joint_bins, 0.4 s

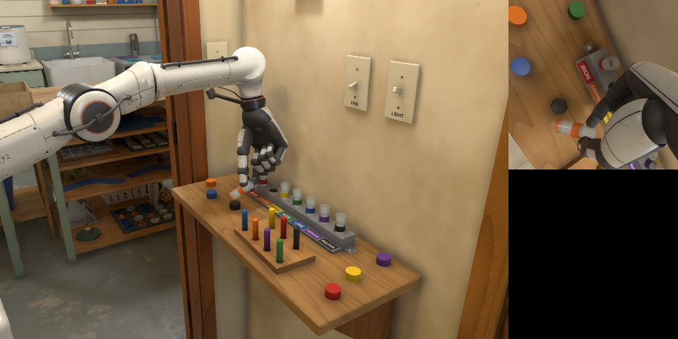R joints -4 66 24 -41 104 -47, 781 22 88, -50 -31 -81, 80 19 -57, 7, tips 22 46 176, 22 86 178, 9 64 89, -14 61 80, -31 59 73. Torso joints 483. Camera 161 -786 528, 58 73 -37, 78 -62 -1

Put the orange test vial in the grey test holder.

108 102 178 92 79 181 0 128 128 128 128 128 128 128 128 128 128 128 128 128 128 128 128
